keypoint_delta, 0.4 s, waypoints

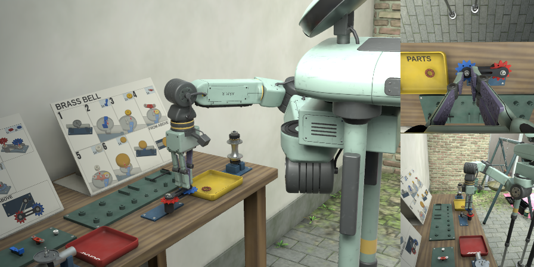R -67 594 1457, 0 100 0, -62 0 -79, 15. Camera 675, -1 30 95, 100 4 0

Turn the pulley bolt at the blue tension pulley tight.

R499500498483499492518499507
